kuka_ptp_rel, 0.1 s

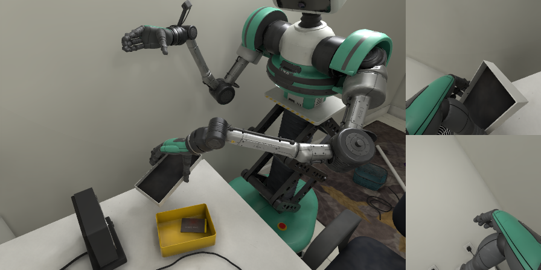R joints 35 8 5 126 30 -62 62, 582 -161 427, 59 79 -16, 80 -53 28, 96, tips 15 -12 123, 21 106 124, 4 106 125, -13 107 122, -28 104 102. L joints 66 32 -57 83 74 -52 -35, 624 45 119, 27 -7 -96, -36 92 -17, 96, tips 16 11 123, 21 -105 125, 4 -96 126, -13 -96 122, -27 -93 108. Torso joints 217. Camera 862 578 667, -44 -67 -59, -84 54 1

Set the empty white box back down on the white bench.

L: PTP_REL {A1 -0.16, A2 -0.01, A3 -0.67, A4 0.40, A5 0.31, A6 -0.04, A7 -4.16}
L: GRIP(82.1)
